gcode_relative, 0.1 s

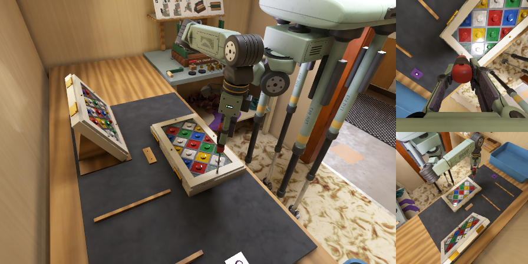R 571 182 220, 5 -4 -100, -72 -70 -1, 31. Base. Camera 887 592 622, -38 -69 -61, -89 46 3

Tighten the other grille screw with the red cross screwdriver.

G91 G1 X0.0 Y0.0 Z0.0 A0.0 B0.0 C0.0 S22.0
